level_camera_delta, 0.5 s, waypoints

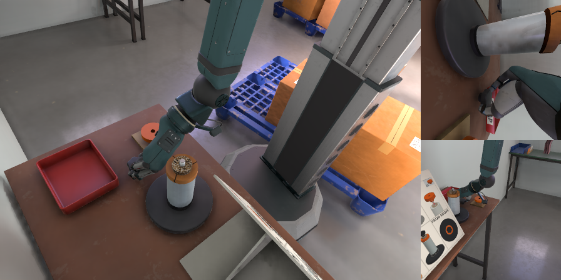R -103 500 337, -61 78 16, -28 -1 -96, 21, tips 15 21 124, 15 70 125, 7 44 63. Camera 1329, 9 76 65, 99 -12 0

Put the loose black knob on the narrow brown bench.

R501508499500500500485t501515497i502486496m500500500
